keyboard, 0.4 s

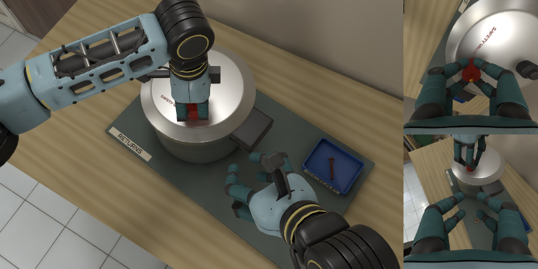R 49 533 164, -37 67 65, 87 0 49, 20, tips 19 -18 131, 19 18 131, -19 18 131, -19 -18 131. L -41 602 320, 0 100 0, 2 0 100, 5, tips 19 11 129, 19 -10 130, -19 -6 130, -19 9 130. Base. Camera 807, -4 92 40, 100 5 0

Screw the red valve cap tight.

R> x1 L> d1 e32 x5
